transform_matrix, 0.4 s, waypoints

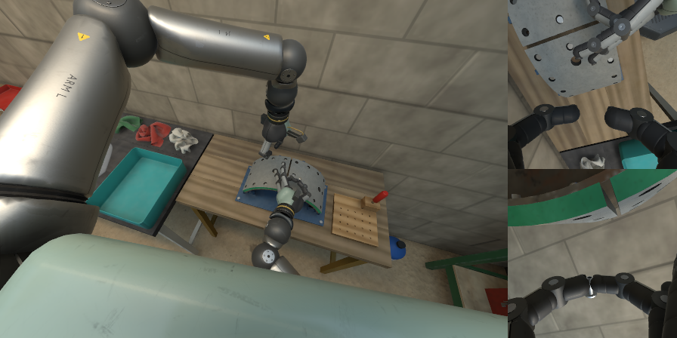R 497 -89 1052, 93 -26 -24, 32 90 28, 0, tips 0 -12 129, 23 87 141, 0 6 131, -23 79 144. L 536 18 1153, 1 0 -100, -87 50 0, 22, tips 0 20 129, 23 -103 129, 0 -19 131, -23 -100 131. Base. Head 10 56. Camera 124 12 1648, 55 10 -83, 17 -98 0
right matrix: -0.148 0.325 0.934 0.497 0.338 0.904 -0.261 -0.089 -0.929 0.277 -0.244 1.052; gripper: 0.000; thumb: 0.000 -0.012 0.129; index: 0.023 0.087 0.141; middle: 0.000 0.006 0.131; ring: -0.023 0.079 0.144
left matrix: -0.499 -0.866 0.005 0.536 -0.866 0.500 0.004 0.018 -0.006 -0.002 -1.000 1.153; gripper: 0.022; thumb: 0.000 0.020 0.129; index: 0.023 -0.103 0.129; middle: 0.000 -0.019 0.131; ring: -0.023 -0.100 0.131
base: 0.000 0.000 0.000
head: 0.173 0.977

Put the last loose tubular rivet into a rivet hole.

right matrix: -0.153 0.262 0.953 0.509 0.033 0.965 -0.260 -0.072 -0.988 -0.009 -0.156 1.042; thumb: 0.000 -0.006 0.126; index: 0.023 0.090 0.139; middle: 0.000 -0.003 0.125
left matrix: -0.500 -0.866 0.005 0.536 -0.866 0.500 0.004 0.019 -0.006 -0.002 -1.000 1.153; gripper: 0.021; index: 0.023 -0.102 0.130; ring: -0.023 -0.103 0.129
